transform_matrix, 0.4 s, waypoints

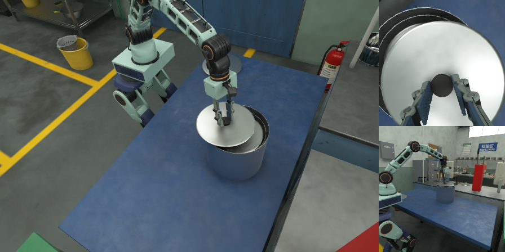R 608 -249 257, 15 -7 -99, -36 -93 0, 36. Base. Camera 865 -817 971, -38 51 -77, 86 51 -9
matrix: 0.919 -0.363 0.154 0.608 -0.357 -0.932 -0.065 -0.249 0.167 0.005 -0.986 0.257; gripper: 0.036
base: 0.000 0.000 0.000

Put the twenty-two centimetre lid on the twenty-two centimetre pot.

matrix: 0.919 -0.363 0.154 0.629 -0.358 -0.932 -0.066 -0.241 0.168 0.005 -0.986 0.255; gripper: 0.035
